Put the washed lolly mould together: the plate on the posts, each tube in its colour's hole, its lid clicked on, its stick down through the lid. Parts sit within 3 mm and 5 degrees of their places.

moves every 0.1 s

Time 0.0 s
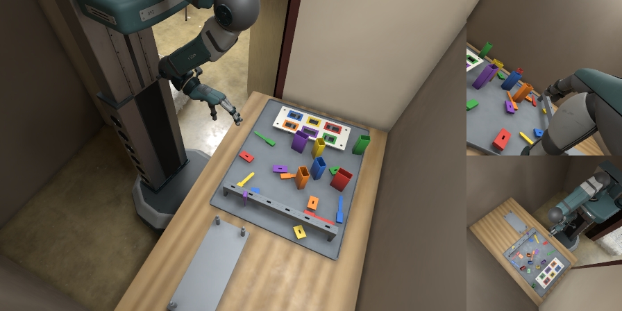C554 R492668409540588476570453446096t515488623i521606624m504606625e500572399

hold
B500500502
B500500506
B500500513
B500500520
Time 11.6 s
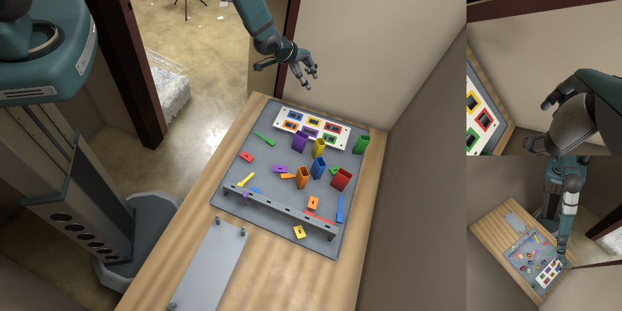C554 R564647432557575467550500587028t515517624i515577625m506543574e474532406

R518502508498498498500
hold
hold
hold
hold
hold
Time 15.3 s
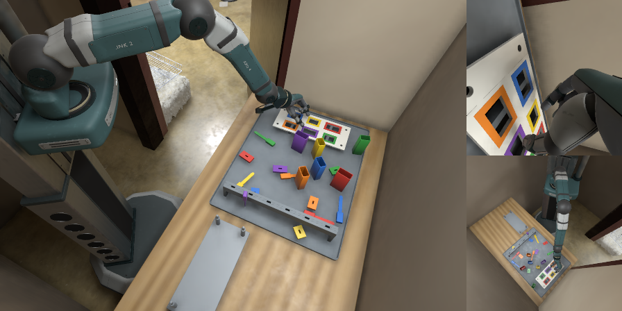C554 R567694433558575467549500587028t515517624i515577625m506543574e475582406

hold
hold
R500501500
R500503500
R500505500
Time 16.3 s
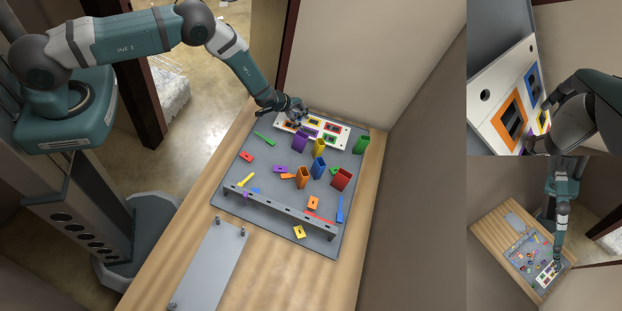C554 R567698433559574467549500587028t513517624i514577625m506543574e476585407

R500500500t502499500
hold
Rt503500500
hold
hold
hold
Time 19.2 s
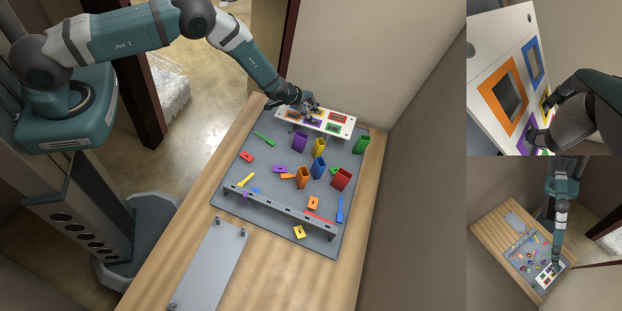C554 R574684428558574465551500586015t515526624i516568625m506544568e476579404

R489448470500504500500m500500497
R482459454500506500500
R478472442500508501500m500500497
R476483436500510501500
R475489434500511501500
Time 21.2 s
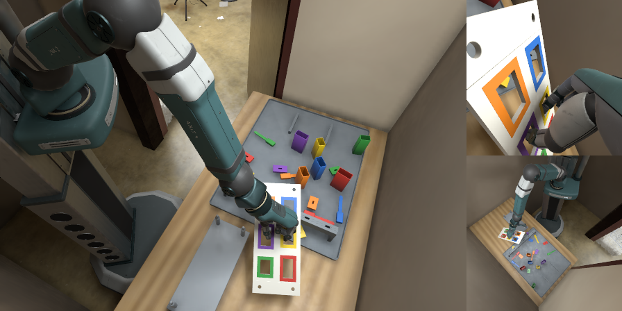C554 R525677309496597475599500483016t515526624i516568625m507545563e461548346

R477513440507522498500
R477515443506520498500
R480516450505517498500
R489518468504512498500
R499519486504508498500
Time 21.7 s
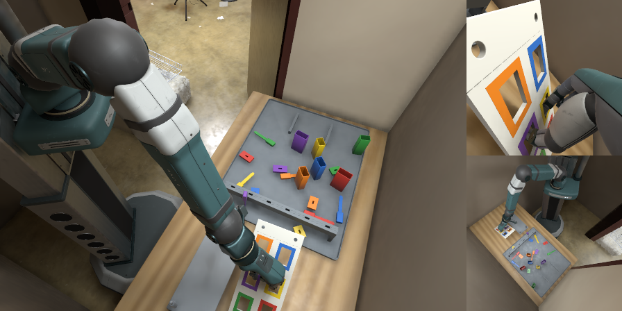C554 R516686287494599488589500454016t515526624i516568625m507545563e457556331

R508517495506509497500
R513515496508512495500
R515515495509514493500
R516515494509515493500
R515515493509515493500
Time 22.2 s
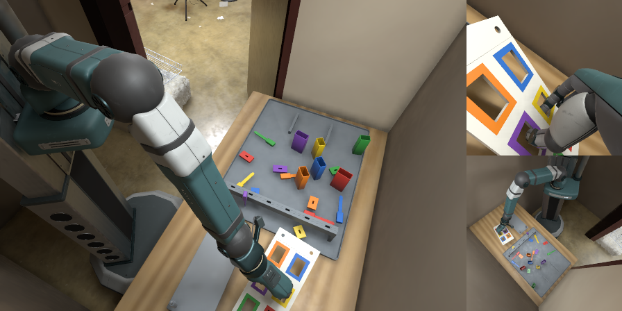C554 R524694285502600503576500435016t515526624i516568625m507545563e460567329

R514515491508515492500
R513515489507515491500
R511514489507514492500
R506509492504509495500
R502503497
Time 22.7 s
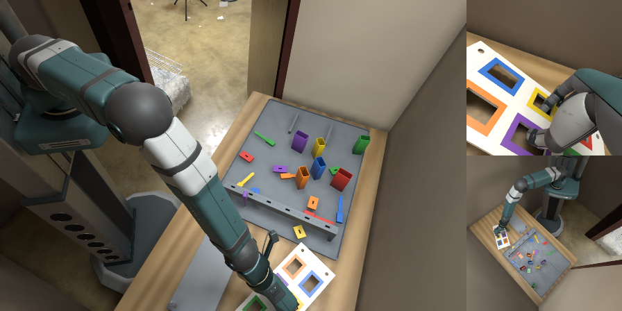C554 R529701280516598512560500420016t515526624i516568625m507545563e461578327

hold
hold
R504505495502504497500
R507509491503507495500
R506504493499499500500
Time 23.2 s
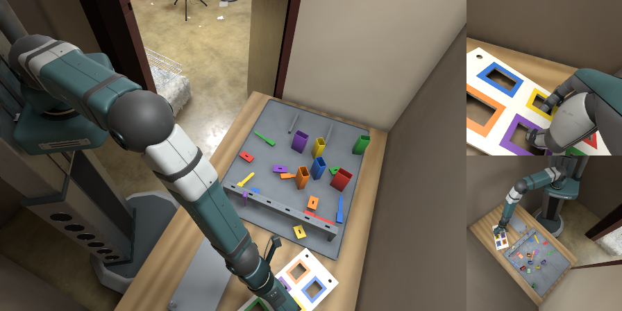C554 R531703278520597513555500417016t515526624i516568625m507545563e462581326

R504493498494488507500
R503487501491482511500
R502487502490480511500
R502488502489480509500
R502489503489481508500
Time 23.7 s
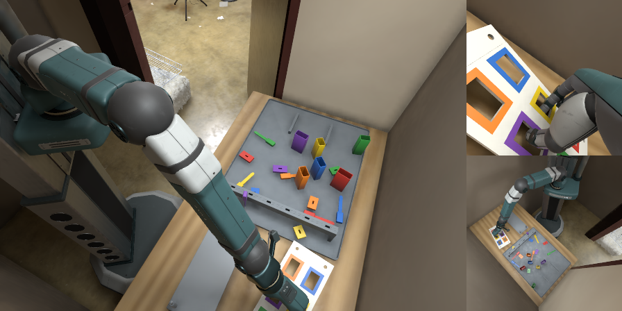C554 R532697278500600499580499439016t515526624i516568625m507545563e462578327

R501489504489481508500
R502489503488481507500
R501490503489483506500
R500491503492487505500
R498489501499498502500
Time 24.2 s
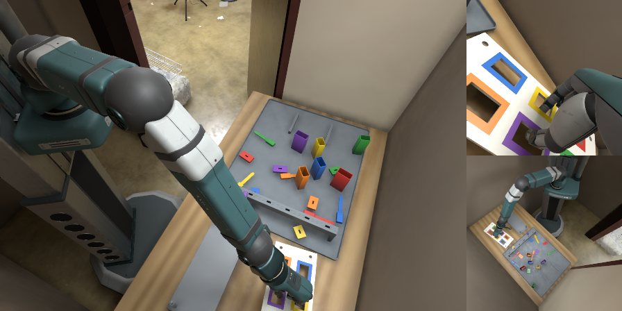C554 R532692279492598481593500464016t515526624i516568625m507545563e462573329

R495488500508509500500
R492487499513517499500
R491486499515520499500
R490485500517523499500
R489485500517526499500
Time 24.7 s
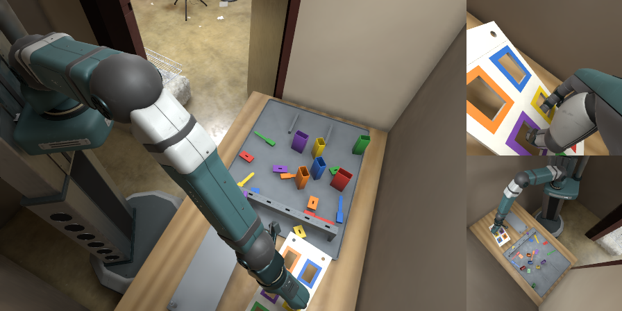C554 R527685280493599509576511436016t515526624i516568625m507545563e460567328

R487485499518528499500
R486486499518529500500
R486487501518531501500
R485488501518533502500
R483489501517534502500
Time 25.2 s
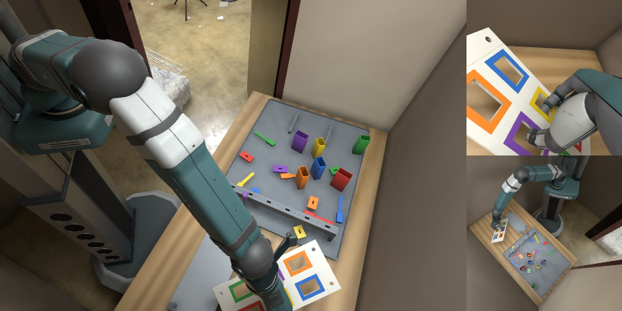C554 R521678281507591540531536412016t515526624i516568625m507545563e456561327

R483490502516535503500
R483493504515536504500
R483494504514537505500
R483496504513536506500
R484497505512536507500
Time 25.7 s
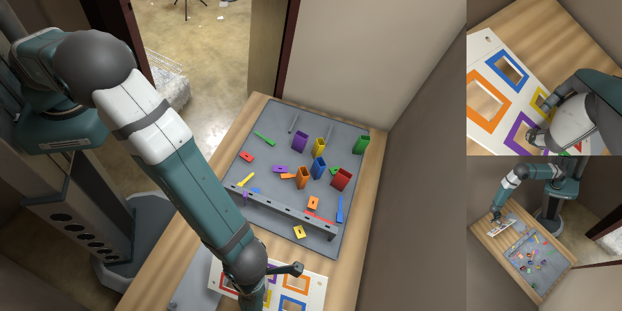C554 R513675284531581549471558424016t515526624i516568625m507545563e453557326

R484498506510535508500
R485500506509534509500
R486501507508532510500
R487502507506531510500
R489503507505529510500
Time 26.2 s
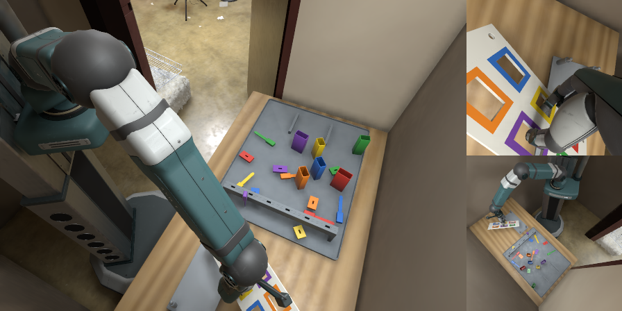C554 R506675287545581537426557464016t515526624i516568625m507545563e453557326

R490504507504527510500
R491505506503524510500
R491505506502522510500
R492504505502520509500
R494504504501516508500
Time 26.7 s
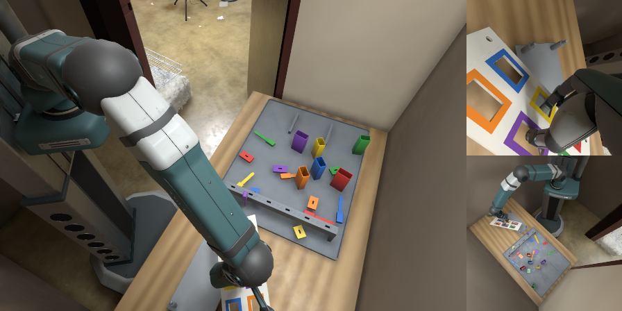C554 R501678290542588522410543501016t515526624i516568625m507545563e455560326

R496503503501509505500
hold
hold
hold
R494500504500506503500
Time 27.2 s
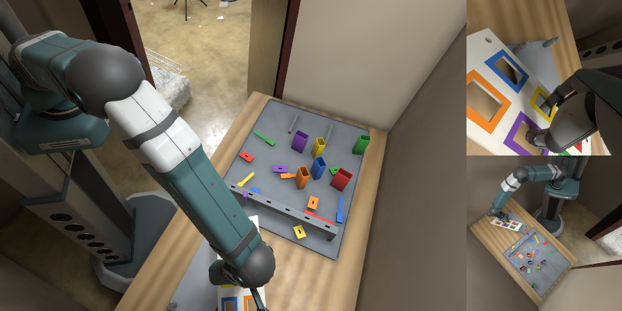C554 R500679290540589520409540506016t515526624i516568625m507545563e455562326

R488501508500512506500
R485502510500515508500
R485502510501515510500
R485503509502515512500
R485504509502514513500
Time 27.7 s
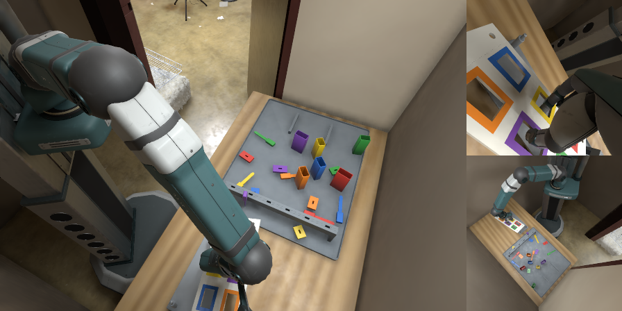C554 R492680295528595512408523532016t515526624i516568625m507545563e456562326

R483506510503512514500
R482507511504511514500
R481510511504509514500
R482512510504507512500
R488508506503504508500
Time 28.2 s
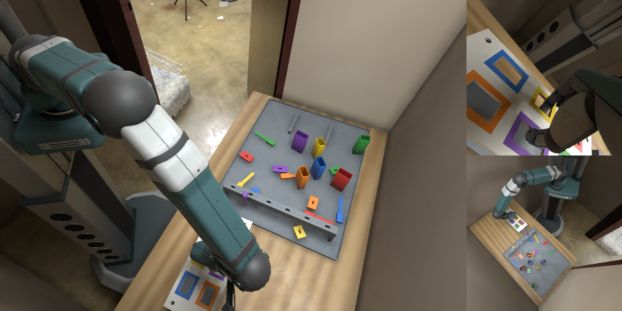C554 R482685300508598516412500548016t515526624i516568625m507545563e457570324

R496503502
hold
hold
R500500500
R500501500
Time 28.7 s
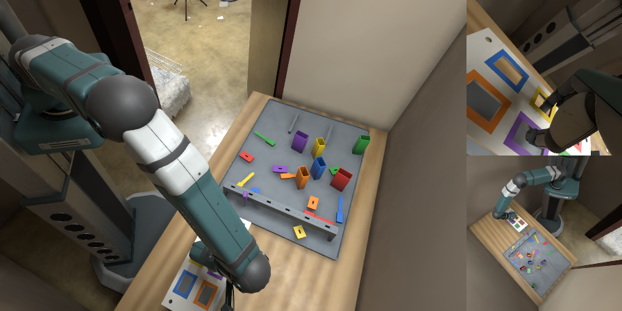C554 R482686300507598516412498548016t515526624i516568625m507545563e458572324

R499503501
R499503501
R499503500
R499501499500501500500
R500501498
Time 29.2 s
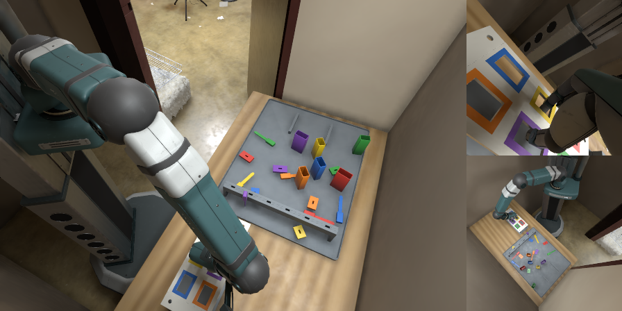C554 R481687300507598516413498548016t515526624i516568625m507545563e458573323

R502501499
R502501500500500500500
R502500501
R501500502
R500501502500499500500
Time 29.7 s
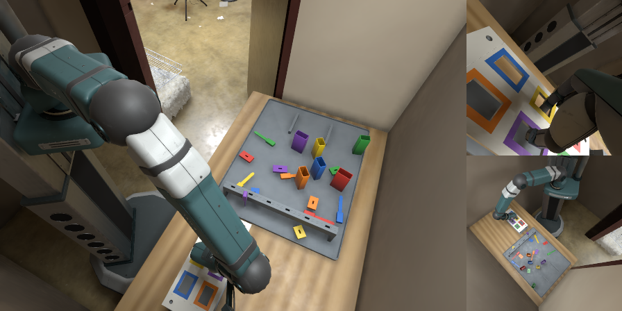C554 R482688301506599516412498548016t516526624i516568625m507545563e458574324

R499501501
R499502500500500500500
hold
hold
hold
R500503500
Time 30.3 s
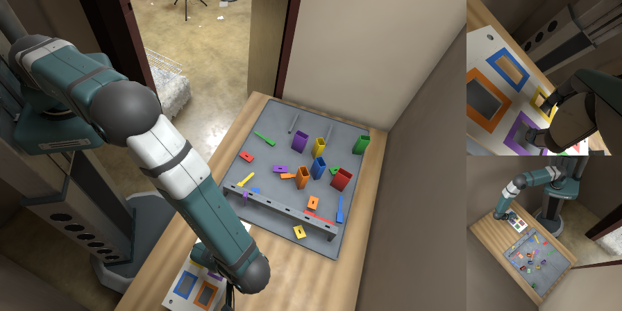C554 R482688301507598516412498548016t516525624i516568625m507545563e458574323

R500506500
R499508500
R499508500t501508499i501490498
Rt500503499i500497499
Rt500499500i500501500
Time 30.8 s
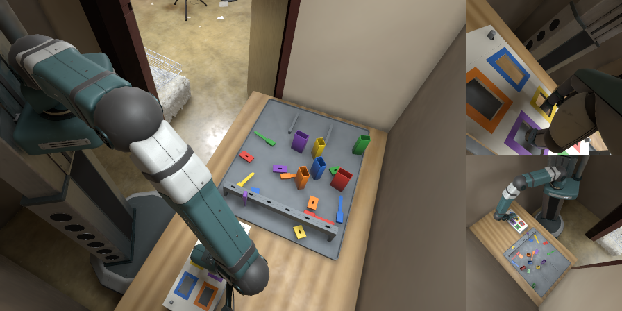C554 R482691301507598516412498548016t516525624i516568625m507545563e459577323

Rt500497500i500503500
Rt500495500i500505500
Rt500494500i500506500m500499505
R500500500t500496500i500504500m500498507
Rm500498508
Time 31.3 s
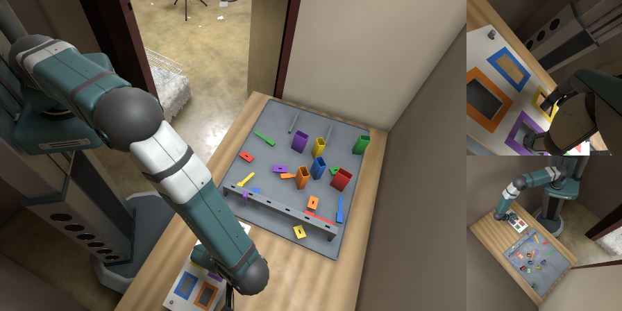C554 R482692301507598516412498548025t515519624i516575625m507543567e459577323

Rm500500506
Rm500501504
Rm500501503
hold
hold
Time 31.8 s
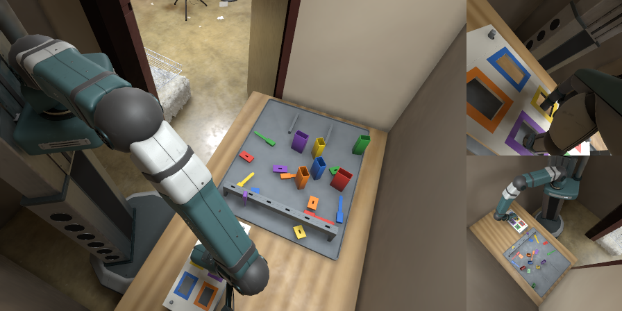C554 R482692301507598516412498548026t515518624i516575625m507543574e459577323

R500493500
R500486500
R500483500
R501485501500499499500
R506488502501494495500
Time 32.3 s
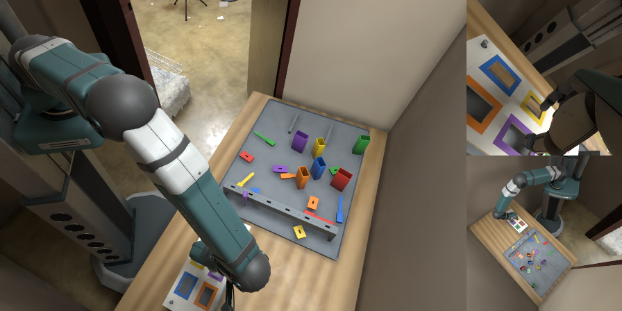C554 R482685301508598516412499547026t515518624i516575625m506543574e458572324

R511493504503487491500
R515495506504482487500
R518495507504479485500t500504500i500496500
R520494508503477484500t500509499i500491499m500500499
R521494509503475483500t499503500i499497500m499500500
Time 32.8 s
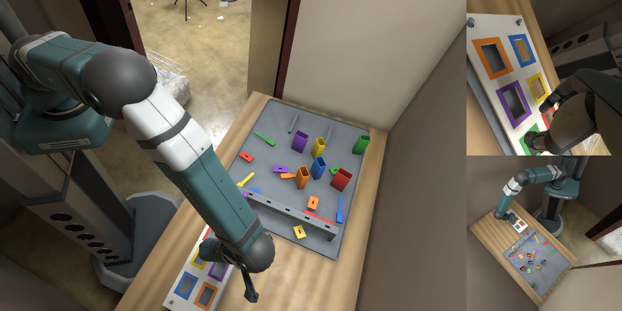C554 R492682305524593528403521514018t516524624i516569625m506543574e458564328

R523494510503472483500t501512498i501489498m500500499
R525494511503469483500t500498501i500502501m500500501
R527494513502467482500
R528495515501465482500i499506501
R529495516500463483500
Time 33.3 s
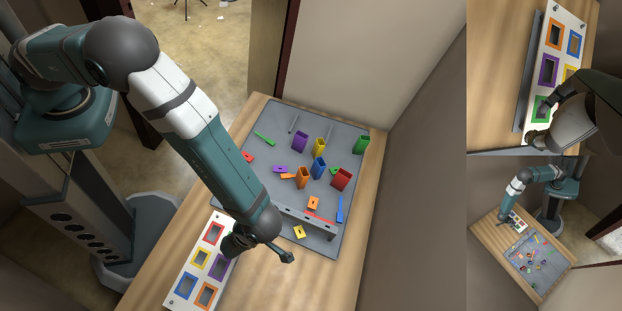C554 R506679312529582549423550461019t515523625i515571626m506543574e460557335

R530495517499461483500t500499500
R531495520498459484500
R532495522496458484500
R532496524495457485500
R532496526494456486500
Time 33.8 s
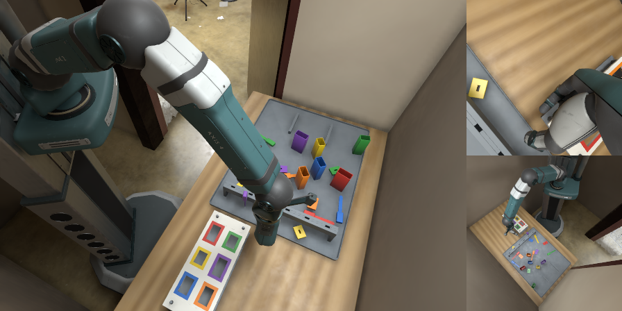C554 R522677324509580560487560421020t515522625i515571626m506543574e463554343

R532497529492456486500
R531497531491457486500
R529497532489457487500
R528498534488458488500
R526499535487459489500
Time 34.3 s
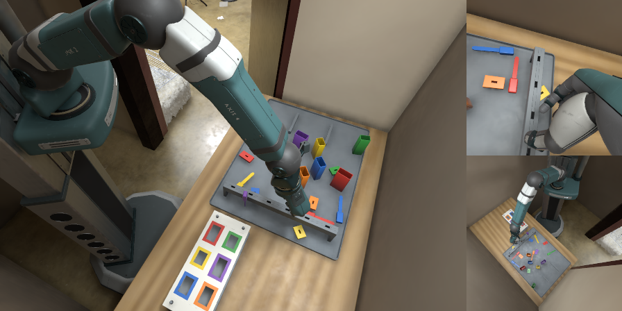C554 R537676339486590541561540431020t515522625i515571626m506543574e467553353

R524500536486460489500
R522500536486462490500
R520501536486465490500
R518502535486467490500
R515502533485469490500
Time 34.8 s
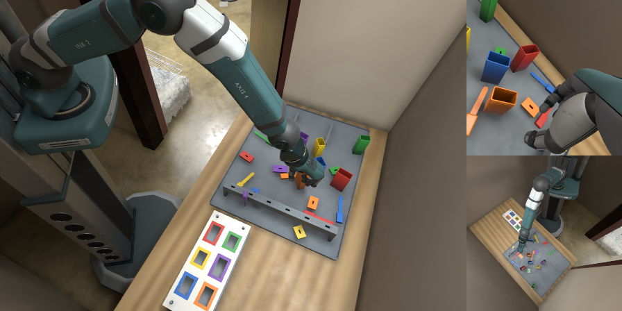C554 R548676355487599505597514479020t515522625i515571626m506543574e470553364

R513502531486472491500
R512502530487475492500
R510503527488478493500
R508502523489482493500
R504501514494489496500
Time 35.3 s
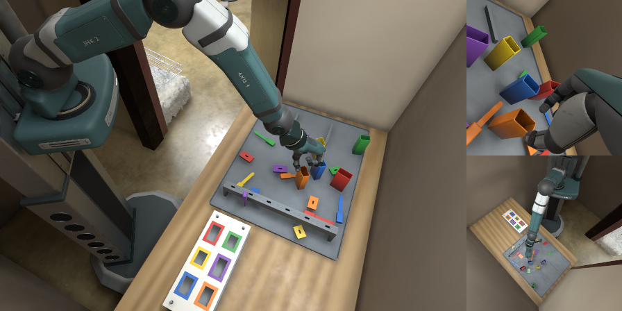C554 R554677367503598481598500517020t515522625i515571626m506543574e472555372

R501501506498496498500
hold
hold
R500508500
R500516500t500506500i500494500
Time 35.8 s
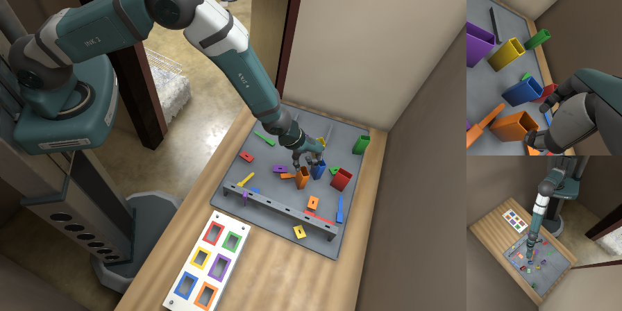C554 R554680368504598480598500519020t515522625i515571626m506543574e473556373

R500521500
R500520500t500506500i500494500
R500512500t500505500i500494500
R500504500500500500500t500505500i500494500
Rt500502499i500497499m500500499
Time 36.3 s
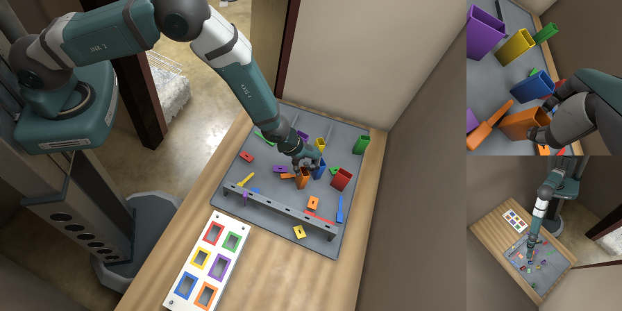C554 R554686368504598480598500519010t515529625i515564626m506543574e475562373

Rt500502499i500497499m500500498
R500498499m500500497
R498486497m500500497
R494472493500501500500t500503499
R484460481499502500500
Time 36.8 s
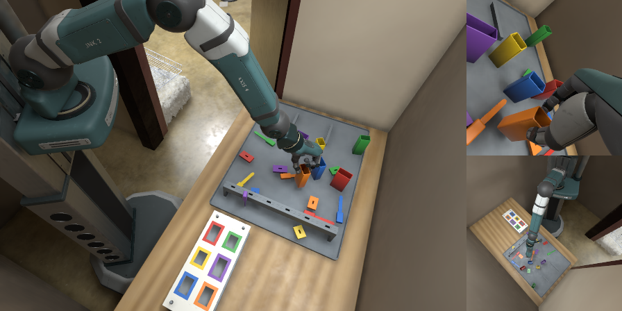C554 R553679366504598480598500518011t515528624i515564626m506544571e473557372

R473455467498504500500
R463461454498507500500
R456471446498509500500
R452482441498510501500
R451489438497511501500
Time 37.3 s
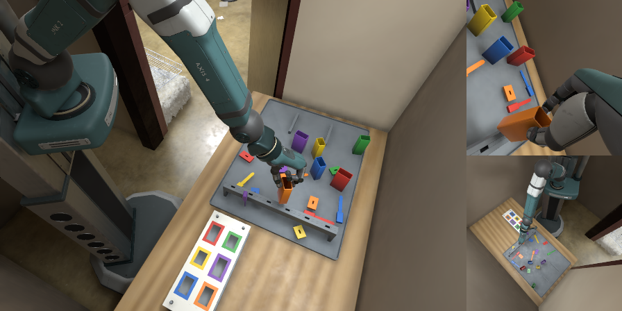C554 R531663341501597476600499504011t515528624i515564626m506544571e459537363

R450495436497512501500
R449498436497512501500
R449501436497513501500
R449504435497514501500
R449507435497514501500
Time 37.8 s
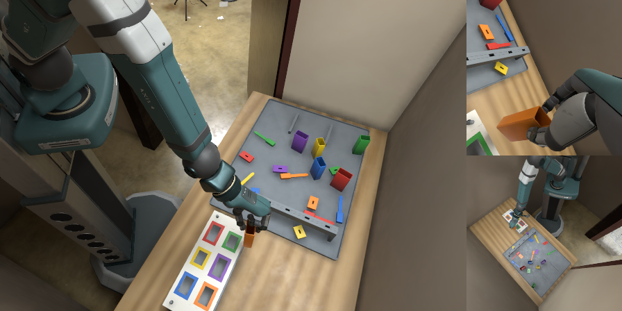C554 R505662310495596472598500481011t515528624i515564626m506544571e448532348

R449509436497514501500
R450511438497514501500
R453513441498514501500
R461514452498511501500
R472512466499508501500
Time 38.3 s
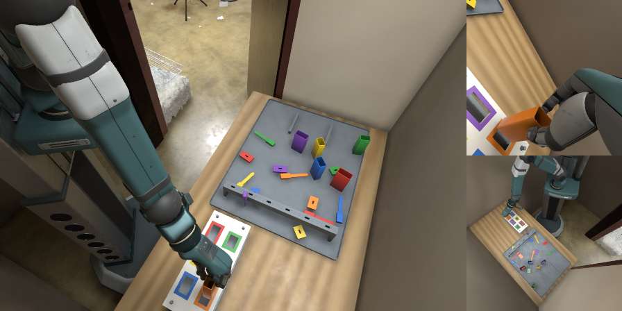C554 R483668284487595471591500459011t515528624i515564626m506544571e440535333

R484507481
R493502492499502500500
hold
R498501499
hold
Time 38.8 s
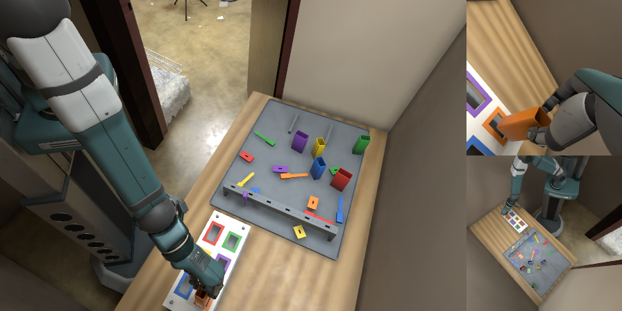C554 R480670280486595471590500457011t515528624i515564626m506544571e439537329

R500505503
R502508506499499499500
R502510505
R500509501
R500508500
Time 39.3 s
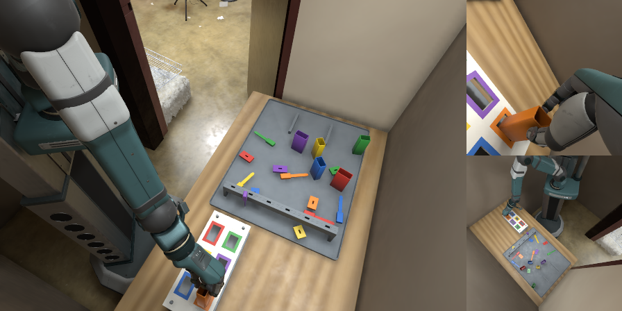C554 R481674282487594470591498458011t515528624i515564626m506544571e441540328

R500507500
R500505500
hold
hold
hold
R500495500
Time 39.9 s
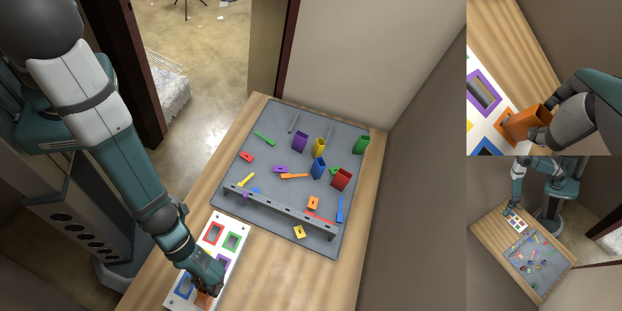C554 R481675282487594470591498458010t515528624i515564626m506544571e441541327

R500489500
R500486501
R500487501
R501492500
hold
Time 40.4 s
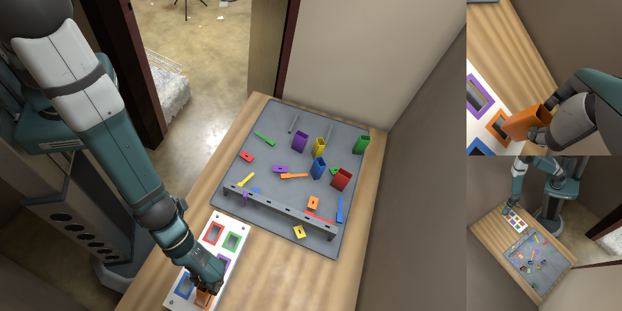C554 R481670282488594470591498458010t515528624i515564626m506544571e439537330

R500500500
hold
R500501501
R501507502501501500500
R502513503502501500500
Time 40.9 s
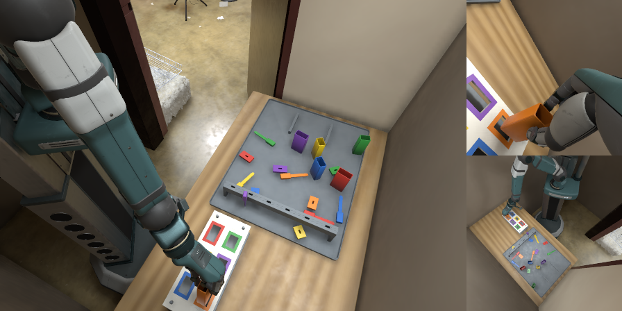C554 R481672283487595471590499457010t515528624i515564626m506544571e440538330

R502513502
R501510501
R499509500
R499508499
hold
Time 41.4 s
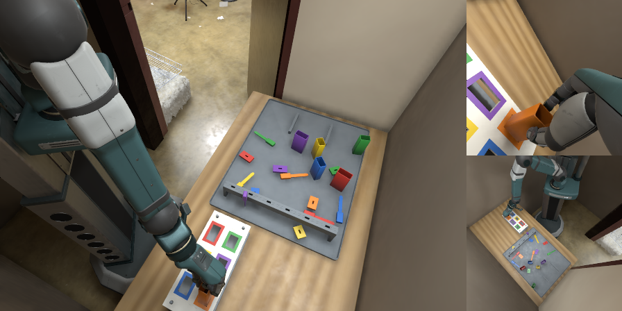C554 R481677283487595472590499457011t515528624i515564626m506544571e442542327

R500502499
R500500500
hold
R500501500
R498505497499500501500
R496511494499499501500
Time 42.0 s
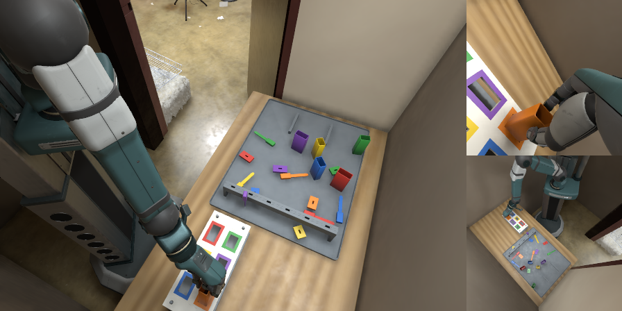C554 R481678282487595471590499457011t515528624i515564626m506544571e442543326

R497516494498499501500
R498519496499499501500
R499516499
R499510500t500502500
R500505500t500501500i500499500
